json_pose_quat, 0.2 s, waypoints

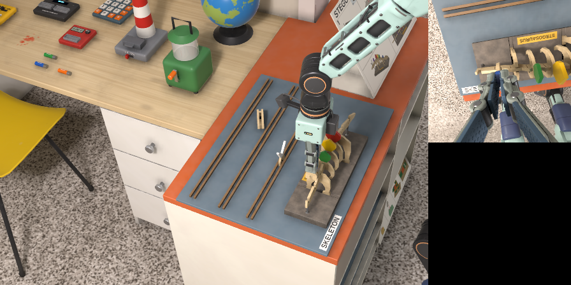R 425 117 165, 1 0 -100, 10 -100 0, 5. Base. Camera 106 1025 1277, 37 -58 -73, -88 -46 -9
{"arm": {"position": [0.425, 0.117, 0.165], "rotation": [0.002, 0.999, 0.049, 0.003], "gripper": 0.005}, "base": [0.000, 0.000, 0.000]}

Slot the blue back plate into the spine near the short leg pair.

{"arm": {"position": [0.417, 0.117, 0.155], "rotation": [0.003, 1.000, -0.002, 0.003], "gripper": 0.000}, "base": [-0.001, 0.000, 0.000]}
